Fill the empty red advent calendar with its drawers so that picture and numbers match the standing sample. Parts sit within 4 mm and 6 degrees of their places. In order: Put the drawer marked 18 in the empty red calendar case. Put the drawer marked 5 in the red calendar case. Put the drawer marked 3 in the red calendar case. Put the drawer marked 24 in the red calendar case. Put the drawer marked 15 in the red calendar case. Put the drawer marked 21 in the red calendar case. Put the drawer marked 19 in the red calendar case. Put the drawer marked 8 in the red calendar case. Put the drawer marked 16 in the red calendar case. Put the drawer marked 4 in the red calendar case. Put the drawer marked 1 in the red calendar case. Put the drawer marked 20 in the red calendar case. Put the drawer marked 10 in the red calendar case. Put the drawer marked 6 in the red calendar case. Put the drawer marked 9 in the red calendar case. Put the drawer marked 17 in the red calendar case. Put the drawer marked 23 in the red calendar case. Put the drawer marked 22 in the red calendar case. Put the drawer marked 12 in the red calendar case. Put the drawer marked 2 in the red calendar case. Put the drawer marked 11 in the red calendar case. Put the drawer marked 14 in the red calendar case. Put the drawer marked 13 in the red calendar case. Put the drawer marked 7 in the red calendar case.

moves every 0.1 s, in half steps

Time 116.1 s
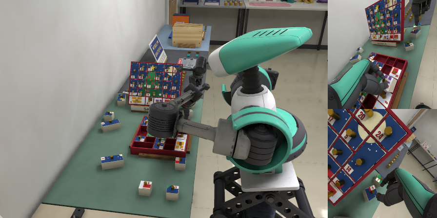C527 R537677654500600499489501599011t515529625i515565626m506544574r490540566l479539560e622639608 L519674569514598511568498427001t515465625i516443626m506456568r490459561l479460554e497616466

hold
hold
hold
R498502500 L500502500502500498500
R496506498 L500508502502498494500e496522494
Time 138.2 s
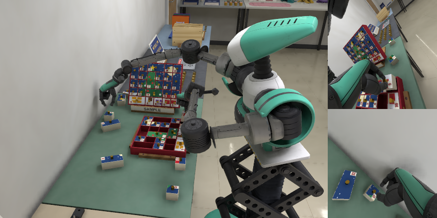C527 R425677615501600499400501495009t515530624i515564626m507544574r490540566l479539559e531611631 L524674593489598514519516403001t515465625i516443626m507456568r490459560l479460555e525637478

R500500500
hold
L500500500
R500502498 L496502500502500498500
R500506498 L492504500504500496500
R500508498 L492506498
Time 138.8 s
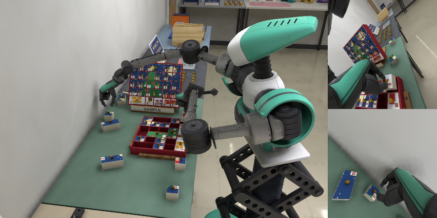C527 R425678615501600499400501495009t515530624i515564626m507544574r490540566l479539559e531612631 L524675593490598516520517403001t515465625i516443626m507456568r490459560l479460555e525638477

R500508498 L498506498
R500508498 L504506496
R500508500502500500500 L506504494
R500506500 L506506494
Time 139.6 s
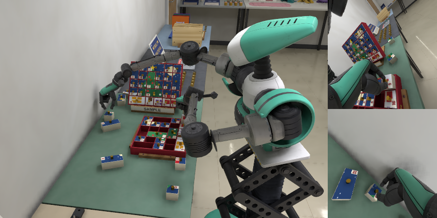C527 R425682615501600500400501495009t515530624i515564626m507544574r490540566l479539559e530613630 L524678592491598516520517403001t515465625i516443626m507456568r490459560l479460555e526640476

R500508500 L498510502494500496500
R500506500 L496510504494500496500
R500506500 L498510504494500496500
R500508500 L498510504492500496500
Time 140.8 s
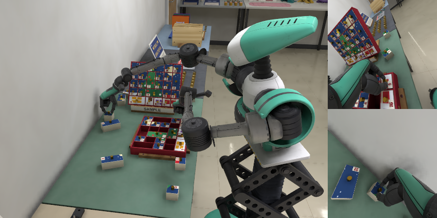C527 R425687615501600500400501495009t515530624i515564626m507544574r490540566l479539559e529616629 L523685594501600502521502402001t515465625i516443626m507456568r490459560l479460555e526640484

hold
R500500500
hold
Rt500505500i500495500 Lt500496499i501504499
Lt500499500i500501500
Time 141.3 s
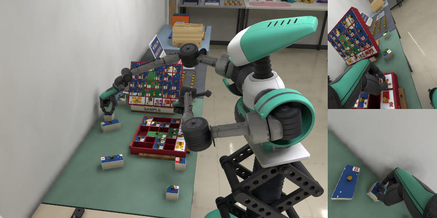C527 R425687615500600500400500495006t515532624i515562626m507544574r490540566l479539559e529616629 L523685594502600502521502402001t515466625i516443626m507456568r490459560l479460555e526640484

Rt500505500i501494500 Lt500501500i500499500
Rt500504500i501494500 Lt500502500i500498500
Rt500499500i501494500 Lt500502500i500498500
Rt500503499i500496499 Lt500503500i499497500
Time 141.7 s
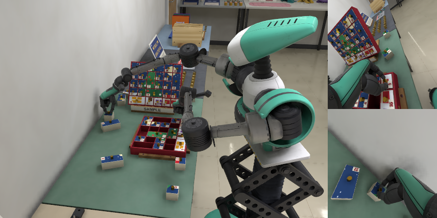C527 R425687615500600500400500495003t515533625i516557626m507544574r490540566l479539559e529616629 L523685594501600502521502402004t515468625i516441626m507456568r490459560l479460555e526640484

Rt501506498i501496498m500500497r500500498l500500498 Lt500507499i498492499m500500502r500500502l500500502
Rt501509498i501495498r500500497 Li499491499m500501503l500501503
Rm500500497r500500497l500500497 Lm500501504r500500503
Rm500500497r500500497 Lt500501500i500499500m500501503l500501503
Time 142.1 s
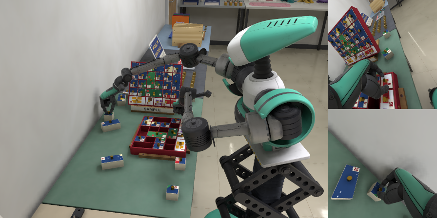C527 R425687615500600500400500495001t515535624i516557626m507544571r490540563l478539557e529616629 L523685593501600502521502402014t515474624i515433625m507457572r490459563l478461558e526640484

R500494500i501493498m500500497r500501498l501501498 L500492502t500498500m500500503r500501503
R500482500 L500476502t501494499i501505499m500499500r500500501l501500500
R500462500 L500460494498504500500m500499498r500500498l501499498
R500444500 L499448482498512500500t500501500i500501500m500499501r500500501l500500501e489456485
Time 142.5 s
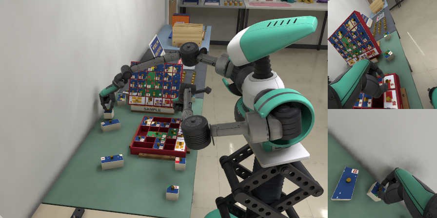C527 R425682615500600500400500495001t515535625i516557626m507544568r490541561l479540555e530614630 L522679593502600501518501402007t516469623i516437624m507456572r490459563l479460558e526638484

R506436496500504498500 L496450464500524500500t500502501l500500501e486450465
R516438491500512498500 L493466438500540500500t500499500i500502500m499500500r499500500l500500499e492476446
R531452479502524496500e523470517 L490484417500554500500m500500497r500500497
R554468462502540494500e525480521 L490494405500562500500t500500501i500499500m500500501r500500501l500500501
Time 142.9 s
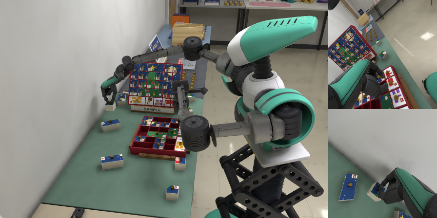C527 R428671613502600501400502504001t515535625i516557626m507544568r490541561l479540555e533608632 L521673581501600501492501400007t516469623i516438625m506456572r490460564l479460558e524632473

R572488453502554492500 L488500399498566500500t500497500i500502500m500500501r500500501l500500501
R581492446502564494500 L488498399498568500500t499501501i499498501m500500502r500500502l500500502
R587500444502568492500 L491502397498570498500m500500501r500500501
R587500442502568490500 L489502397500570498500
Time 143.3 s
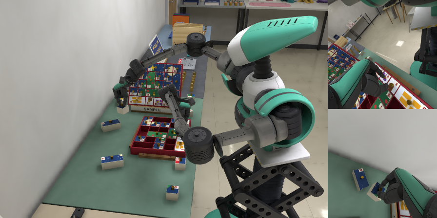C527 R448669601507600500415506553001t515535625i516557626m507544568r490541561l479540555e536604635 L518673557500600500440500420009t515470625i515436626m507456574r490460566l478461560e526637462

R587500442500568490500 L489502397500568500500t500501500e505500470
R589500442498568490500 L489500397498568500500
R591500442498568490500e479482469 L489500397498568500500
R591500442496568490500e479480467 L489502397498568500500
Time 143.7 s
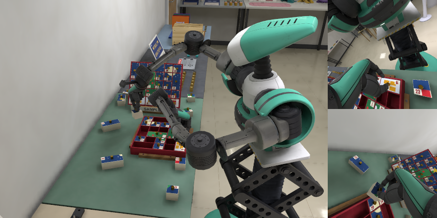C527 R467669588510599495452510587001t515535625i516557626m507544568r490541561l479540555e533600630 L516673535499600501409499459010t515471625i515436626m507456574r490460566l478461560e527637455

R587502444496566490500e481488469 L488506399498566500500e503480474
R580504448496562492500e483488473 L490510407498562500500e501460472
R568512457496550492500e487494479 L491512422498552500500e501452474
R547518470496534494500 L494510446498536500500e501456482
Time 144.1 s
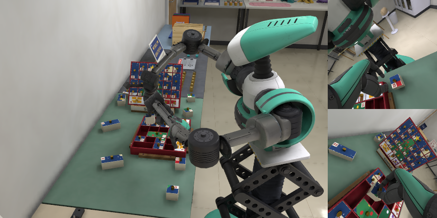C527 R482670578510599488491513599001t515535625i516557626m507544568r490541561l479540555e530597624 L514675517499600501400499499010t515471625i515436626m507456574r490460566l478461560e528630448

R529526481496520496500 L497508470498520500500e500472490
R512524493 L499504488e498488498
R502516498 L500500496498502500500
R502508500500500498500
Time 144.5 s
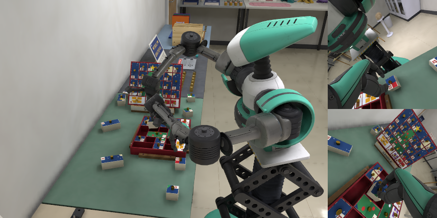C527 R485675577510599486497514599001t515535625i516557626m507544568r490541561l479540555e529600623 L514676514499600500400499505010t515471625i515436626m507456574r490460566l478461560e528626447

L500498500
hold
hold
hold
R500502498500502500500 L500502500
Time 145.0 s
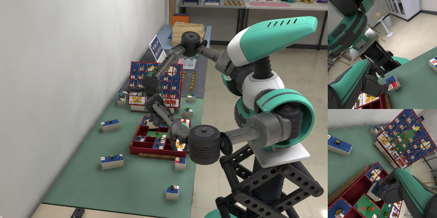C527 R485675577511599487497514599001t515535625i516557626m507544568r490541561l479540555e528600623 L513676514499600500400499505010t515471625i515436626m507456574r490460566l478461560e528626447

R502506498500504500500 L502506500
R502508498502506500500 L504508500
R502508498502506500500 L504508500
R500508500 L502508500500500498500
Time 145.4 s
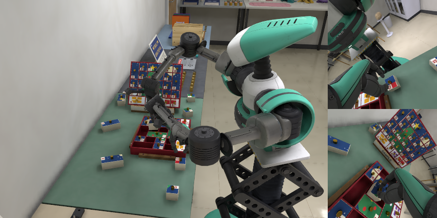C527 R485677576510599487501513599001t515535625i516557626m507544568r490541561l479540555e528600622 L514677514499600500400499505010t515471625i515436626m507456574r490460566l478461560e528627447

R498506506 L502510500
R496504508 L502510500
R498506504 L502508500
R500510500 L502508500
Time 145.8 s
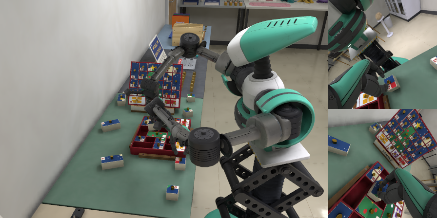C527 R484678577510599487501513599001t515535625i516557626m507544568r490541561l479540555e527601623 L514679514500600500400500505010t515471625i515436626m507456574r490460566l478461560e528628447

R502512498 L502510498
R502512496504500502500 L502510498
R504510496506500504500 L500508500
R504508496506500504500 L500508500
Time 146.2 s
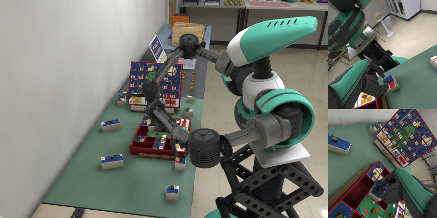C527 R485681577509599489501511599001t515535625i516557626m507544568r490541561l479540555e526602621 L514681514499600500400499505010t515471625i515436626m507456574r490460566l478461560e528629447

R504510496506500504500 L500508500
R504510496508500504500 L500508500
R502510496508500504500e493494484 L502508500
R502510496506500504500 L502508500
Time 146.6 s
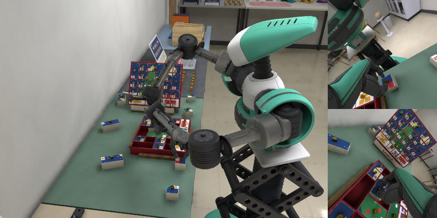C527 R485683576506600494501506600001t515535625i516557626m507544568r490541561l479540555e525602619 L514683514500600500400500505010t515471625i515436626m507456574r490460566l478461560e529630447

R504510496506500506500 L500508500
R504512496508500504500 L500510502
R502510496508500504500t502506499m500500499r500501499l500500499 L500510500
R502510496506500504500 L500508500
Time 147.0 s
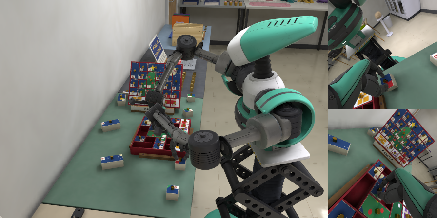C527 R486686575501600500501500600001t515534625i516557626m507544568r490541561l479540555e523602616 L514686514500600500400500505010t515471625i515436626m507456574r490460566l478461560e529631447

R502506496504500504500 L502506500
R502502498 L502502500
hold
hold
Rt500504499i500496499 Lt500496500i500505500
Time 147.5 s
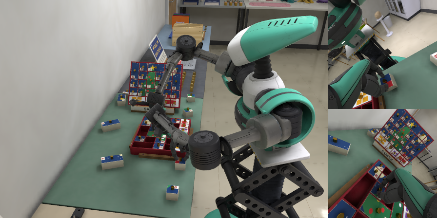C527 R486686575500600501501499600001t516535625i516557626m507544567r490542560l479540554e523602615 L514686514499600500400499505009t515471625i515436626m507456574r490460566l478461560e529631447

Rt500501500i500499500 Lt500494500i501506500
Rt500499500i500501500 Li501507500
Rt500498500i500501500 Lt500495500i501507500
Rt500498500i500502500 Lt500498499i500503499
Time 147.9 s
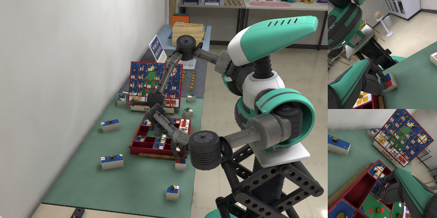C527 R486686575500600501501499600003t516533625i516558626m507544567r490542560l479540554e523602615 L514686514499600500400500505002t515466625i516442627m507456574r490460566l478461560e529631447

Rt500497500i500503500 Lt501495498i501506497m500500499r500500499l501500498
Rt500494500i499508500m500500501r500500501l500500501 Lm500500497r500500497
Rt500494499i499508499m500500502r500499503l500500502 Lt501493498i501506498l500500497
Rt500495499i499507499r500498503 Li501506499m500500497r500500497
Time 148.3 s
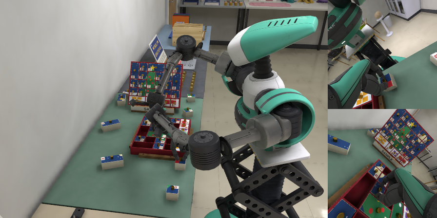C527 R486686575500600501501499600010t515528625i516564626m507544568r490541562l478540555e523602615 L514686514499600500400499505001t515466624i516443625m507456572r490460563l479461557e529631447

Rt500498499i499504499m500500502r500499503l500500502 Lm500500497l500500498
R500496500t500502500i499501500m500500502 L500496500
R500482500i500498500m499500502r500500502l500500502 L500484500t500494499m500500498r500499498l500499498
R498464502m499500502 L500468500
